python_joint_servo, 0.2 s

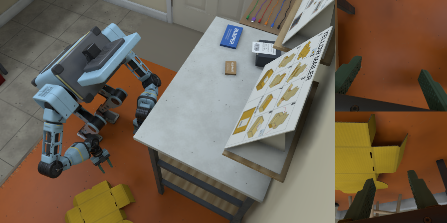R joints 73 55 -102 120 -15 -81 -65, 365 -298 219, 53 -24 -81, 30 95 -9, 50. L joints 92 3 -60 96 48 -104 -25, 512 -59 417, -3 -17 -98, -99 13 1, 88. Torso joints 14. Base. Camera 1108 -653 1951, -30 45 -84, 87 50 -4
right.servo_j([1.278, 0.964, -1.776, 2.092, -0.259, -1.413, -1.133])
right.gripper.move(0.050)
left.servo_j([1.614, 0.054, -1.046, 1.678, 0.842, -1.818, -0.445])
left.gripper.move(0.088)
torso.move(0.014)
base.move(0.000, 0.000, 0.000)

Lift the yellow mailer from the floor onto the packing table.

right.servo_j([1.243, 0.910, -1.877, 1.952, -0.415, -1.492, -1.292])
